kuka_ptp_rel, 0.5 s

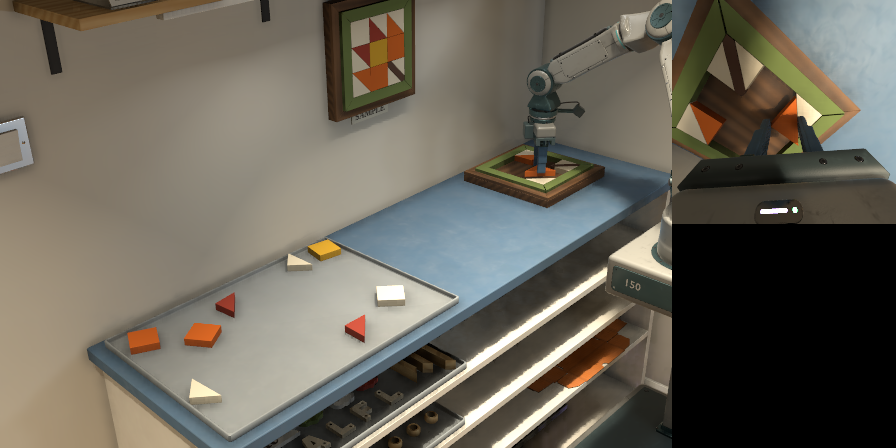R joints -38 -49 -135 92 -40 55 -39, -152 -516 64, 0 0 -100, 70 71 0, 38. Torso joints 444. Base. Camera 1578 630 918, -60 -67 -44, -73 68 -5

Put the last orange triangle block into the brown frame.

PTP_REL {A1 0.50, A2 -1.27, A3 0.76, A4 0.33, A5 -1.83, A6 -0.41, A7 1.21}
GRIP(33.9)
